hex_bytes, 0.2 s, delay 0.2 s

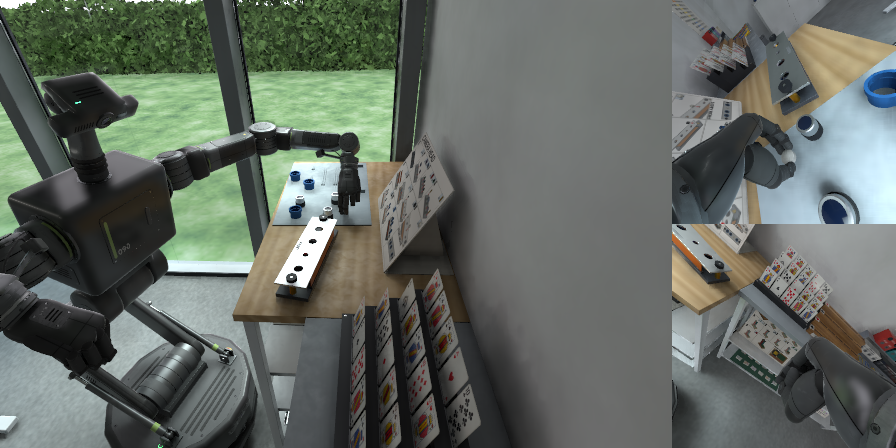R -400 487 351, 0 100 0, 100 0 0, 0, tips 21 44 80, 17 48 125, 6 43 74, -10 40 66, -22 39 59. L 13 621 1038, 0 100 0, 6 0 100, 17, tips 15 -31 124, 24 -62 126, 7 -63 125, -10 -40 63, -21 -39 57. Base. Camera 654, -1 55 83, 100 3 0

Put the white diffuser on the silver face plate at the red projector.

800800800800800800FFF8008008008008008008008008008008008008008008008097FB74C800800800FAB8008008008008008008008008008027FB7DD800800800800800800
